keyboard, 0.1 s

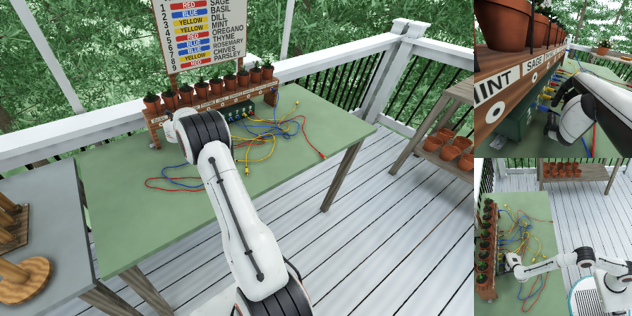R -158 697 893, -9 87 49, 82 -21 53, 6, tips 25 47 154, 27 86 157, 9 63 95, -14 59 84, -32 58 76. Base. Head -33 44. Camera 721, 0 69 72, 100 0 0

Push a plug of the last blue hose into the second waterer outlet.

> x1 middle 0 0 3 ring 0 1 2 little 0 1 2
